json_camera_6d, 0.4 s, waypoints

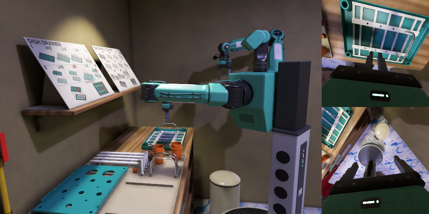R 448 -208 1620, 4 98 19, 75 -15 64, 110. L 45 88 1560, 3 98 20, 20 -20 96, 14. Base. Camera 546, -4 -98 -19
{"right": {"position": [0.448, -0.208, 1.620], "rotation": [-0.662, -0.119, 0.740, 0.749, -0.155, 0.645], "gripper": 0.110}, "left": {"position": [0.045, 0.088, 1.560], "rotation": [-0.978, -0.010, 0.207, 0.205, -0.200, 0.958], "gripper": 0.014}, "base": [0.000, 0.000, 0.000]}

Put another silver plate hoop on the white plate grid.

{"right": {"position": [0.448, -0.208, 1.620], "rotation": [-0.662, -0.120, 0.740, 0.749, -0.155, 0.645], "gripper": 0.110}, "left": {"position": [0.035, 0.118, 1.410], "rotation": [-0.979, -0.009, 0.203, 0.201, -0.198, 0.959], "gripper": 0.019}, "base": [0.000, 0.000, 0.000]}
